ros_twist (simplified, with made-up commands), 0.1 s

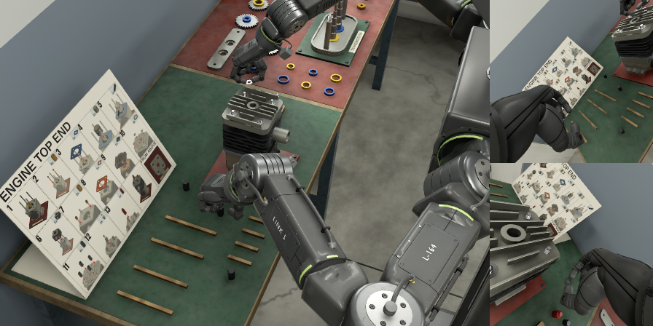R 583 -147 1000, -6 -3 -100, 92 38 -7, 5, tips 14 26 90, 16 48 92, 6 37 55, -9 34 49, -18 34 45. L 453 289 1072, 0 0 -100, -97 26 0, 11, tips 14 -23 91, 14 -56 92, 5 -36 62, -8 -34 55, -18 -33 50. Base. Camera 150 930 1954, 26 -63 -73, -92 -38 1

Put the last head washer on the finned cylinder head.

right_twist: {linear: {x: -0.008, y: 0.113, z: 0.037}, angular: {x: -0.02, y: 0.05, z: -0.06}}
right_gripper: {position: 0.000}
right_thumb: {thumb_x: 0.000, thumb_y: 0.000, thumb_z: 0.000}
right_index: {index_x: 0.000, index_y: 0.000, index_z: 0.000}
right_middle: {middle_x: 0.000, middle_y: 0.000, middle_z: 0.000}
right_ring: {ring_x: 0.000, ring_y: 0.000, ring_z: 0.000}
right_little: {little_x: 0.000, little_y: 0.000, little_z: 0.000}
left_twist: {linear: {x: 0.000, y: 0.000, z: 0.000}, angular: {x: 0.00, y: 0.00, z: 0.00}}
left_gripper: {position: 0.011}
left_thumb: {thumb_x: 0.000, thumb_y: 0.000, thumb_z: 0.000}
left_index: {index_x: 0.000, index_y: 0.000, index_z: 0.000}
left_middle: {middle_x: 0.000, middle_y: 0.000, middle_z: 0.000}
left_ring: {ring_x: 0.000, ring_y: 0.000, ring_z: 0.000}
left_little: {little_x: 0.000, little_y: 0.000, little_z: 0.000}
cmd_vel: {linear: {x: 0.000, y: 0.000}, angular: {z: 0.00}}
